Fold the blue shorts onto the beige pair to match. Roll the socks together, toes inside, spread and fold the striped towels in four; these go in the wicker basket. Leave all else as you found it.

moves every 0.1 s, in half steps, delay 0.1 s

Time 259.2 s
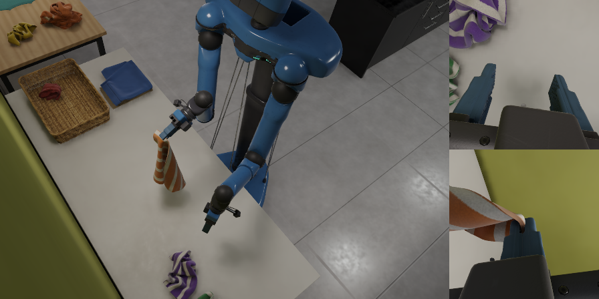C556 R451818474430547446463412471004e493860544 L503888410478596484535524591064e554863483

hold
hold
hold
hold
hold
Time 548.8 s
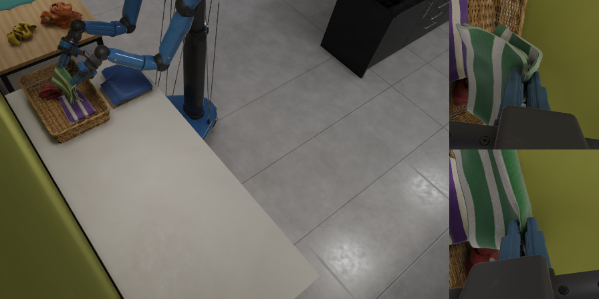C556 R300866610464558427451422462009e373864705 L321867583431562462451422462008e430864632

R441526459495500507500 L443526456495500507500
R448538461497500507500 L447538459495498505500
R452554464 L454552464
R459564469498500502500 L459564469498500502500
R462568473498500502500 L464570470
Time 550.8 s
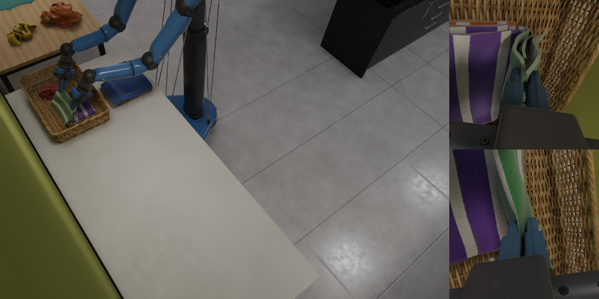C556 R295907606483579441433447448009e363856696 L316909580451584477433447448008e418856625

R531524524522500475500 L531522524519500474500
R531520524522500475500 L529520525521500473500
R529518525519500474500 L531520524521500473500
R529518523519500474500 L529516523520500476500
R524512518517500480500 L524512518517500480500
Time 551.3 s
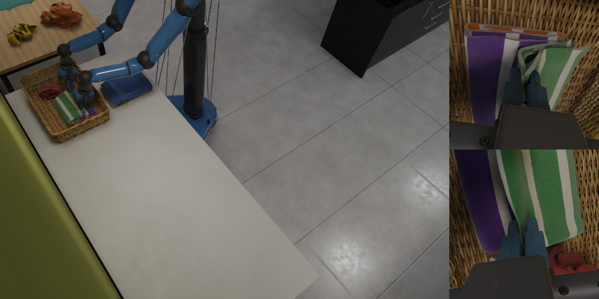C556 R303914613503590457424475440009e359853693 L324915586473596495424475440008e413852622

R517508513511500486500 L517508513511500486500
R509504506506500491500 L509504506506500491500
R505500503 L505500503
hold
hold
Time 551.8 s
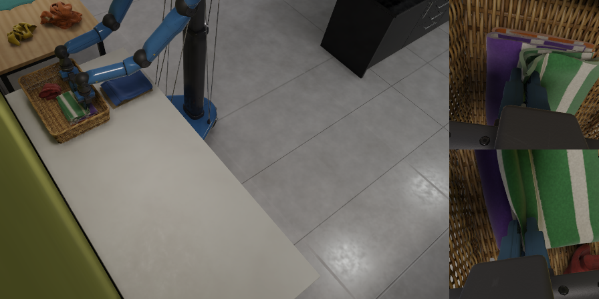C556 R307916616514593466421490439008e357850691 L328917589484599503422490439008e409848620

hold
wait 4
R500498502502500500531 L502500500500500498532
R500498502500500500500 L500500500500500500500
L500498500
R500500500
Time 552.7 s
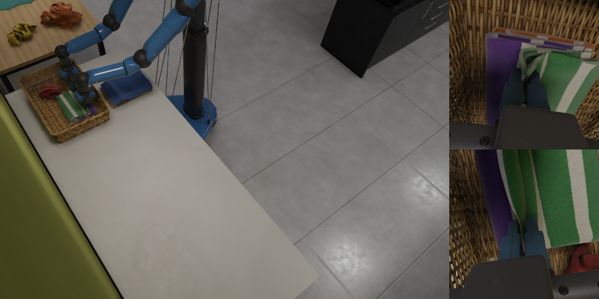C556 R307916616514593465422489439008e357851691 L328917589484599503422489439008e409848620

hold
hold
hold
R502490502 L503490504
R507474505 L507474505498500500500
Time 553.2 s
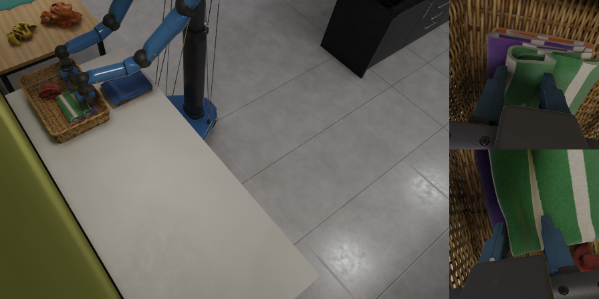C556 R307916616514593466421489439039e357850691 L328917589484599503422489439040e410848620

R512456510498500502500 L512456508496502503500
R515442513497500505500 L515440513
R514446511496504503500 L514444511496508503500
R512462508500512500500 L511462506494518503500
R507478505502516498500 L511478504492524500500
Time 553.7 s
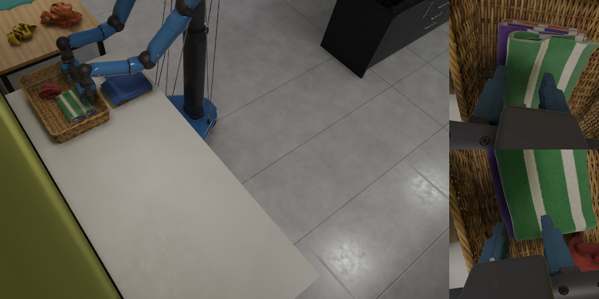C556 R310903619511592463420486441039e361855695 L331904592481598501419485443040e414853623

R503486504501518496500 L506486501492528500500
R503490504501520496500 L506490501492532500500
R503490504502520498500 L508490500492532500500
R503490506502518498500 L508490500492532500500
R505488505500520498500 L506490501492532502500
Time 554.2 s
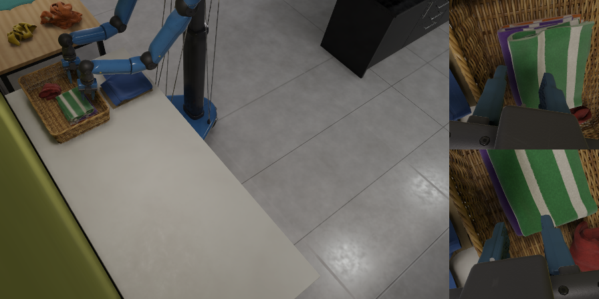C556 R311900620507593463410489457039e364857696 L333901592481598498407482470040e417855625

R505490505501520496500 L506488501490532502500
R503490506501520496500 L508490500490532500500
R501490504502520498500 L506490501492532500500
R503490504502520498500 L506490501492530500500
R505490505502518498500 L508488498492530500500
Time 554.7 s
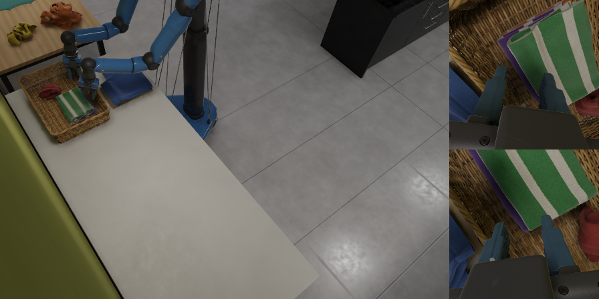C556 R312897621502593463403492475039e366859698 L335898592480598496402480501040e419857626

R505490505502518498500 L508488500492532502500
R503490506502520498500 L506490501492532502500
R503490506501520496500 L506490501490532500500
R503490506499520496500 L506490501490532500500
R503490506500520498500 L506490501492530500500
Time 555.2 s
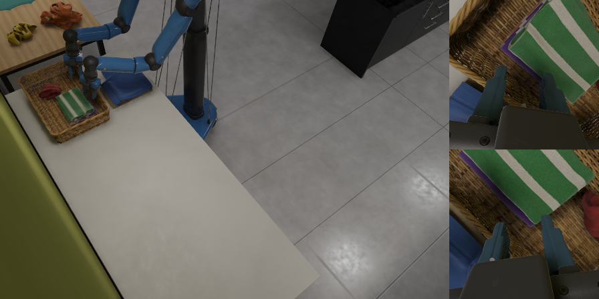C556 R313894623498593464400496493039e368860699 L337895592477597494408481533040e421858626

R503490506502520498500 L506488501492530500500
R503490506502520498500 L508488500492532500500
R505490505502518498500 L508490500492532502500
R505490505502518498500 L506490501492532502500
R503490504501520496500 L506490501492532500500
